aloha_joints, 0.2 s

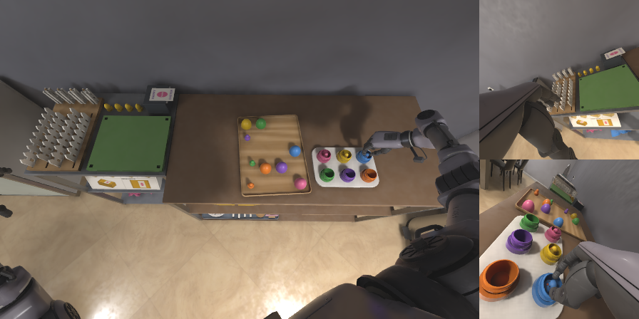R joints -5 62 41 115 -70 -103, 250 -694 59, 0 0 -100, 76 65 0, 6, tips 15 31 124, 22 61 126, 5 43 69, -12 41 60, -27 39 55. L joints 37 28 99 29 -97 4, 594 426 366, 0 0 -100, -100 0 0, 96, tips 15 12 123, 26 -105 124, 5 -106 125, -16 -106 122, -40 -102 103. Torso joints 662. Camera 210 -28 851, 33 -19 -92, -49 -87 0
[0.645, 0.493, 1.720, 0.497, -1.701, 0.071, 1.00, 0.015, 0.012, 0.123, 0.026, -0.105, 0.124, 0.005, -0.106, 0.125, -0.016, -0.106, 0.122, -0.040, -0.102, 0.103, -0.079, 1.086, 0.708, 2.000, -1.216, -1.799, 0.06, 0.015, 0.031, 0.124, 0.022, 0.061, 0.126, 0.005, 0.043, 0.069, -0.012, 0.041, 0.060, -0.027, 0.039, 0.055, 0.662]

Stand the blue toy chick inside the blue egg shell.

[0.645, 0.493, 1.720, 0.498, -1.701, 0.071, 1.00, 0.015, 0.012, 0.123, 0.026, -0.105, 0.124, 0.005, -0.106, 0.125, -0.016, -0.106, 0.122, -0.040, -0.102, 0.103, -0.081, 1.086, 0.709, 2.001, -1.215, -1.799, 0.13, 0.015, 0.027, 0.125, 0.022, 0.065, 0.126, 0.005, 0.043, 0.069, -0.011, 0.041, 0.060, -0.027, 0.039, 0.055, 0.662]
